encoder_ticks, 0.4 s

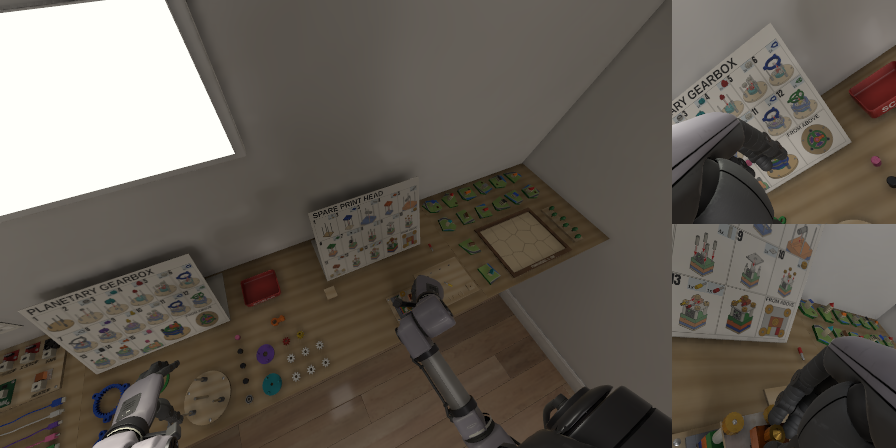R joints -28 3 119 -28 -70 57, 294 -359 129, 0 0 -100, 63 -77 0, 11, tips 14 32 124, 22 59 126, 5 57 125, -12 43 56, -28 40 51. L joints -19 19 133 11 -76 13, 369 319 220, 0 0 -100, -100 0 0, 96, tips 15 12 123, 26 -105 124, 5 -106 125, -16 -106 122, -40 -102 103. Torso joints 711. Base. Head -28 58. Camera 221 -32 910, 47 -25 -85, -47 -88 0
1732,2080,3404,1731,1257,2699,11,14,32,124,22,59,126,5,57,125,-12,43,56,-28,40,51,1832,2266,3565,2172,1182,2201,96,15,12,123,26,-105,124,5,-106,125,-16,-106,122,-40,-102,103,711,0,0,2048,1730,2708

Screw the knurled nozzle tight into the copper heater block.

1732,2080,3404,1731,1258,2699,23,15,28,124,22,65,125,5,65,125,-12,40,64,-28,39,57,1831,2266,3565,2172,1183,2201,96,15,12,123,26,-105,124,5,-106,125,-16,-106,122,-40,-102,103,711,0,0,2048,1730,2708
